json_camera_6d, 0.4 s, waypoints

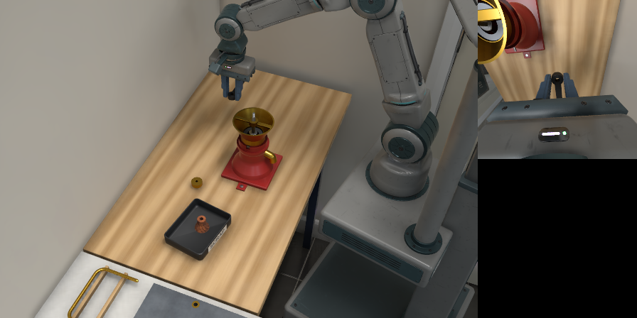R -18 -174 1601, -1 68 73, -92 -28 26, 24. Camera 1194, 0 -69 -73
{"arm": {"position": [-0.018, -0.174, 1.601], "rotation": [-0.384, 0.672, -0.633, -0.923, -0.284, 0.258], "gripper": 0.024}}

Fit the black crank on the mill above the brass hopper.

{"arm": {"position": [0.026, -0.155, 1.468], "rotation": [-0.384, 0.672, -0.633, -0.923, -0.283, 0.259], "gripper": 0.000}}
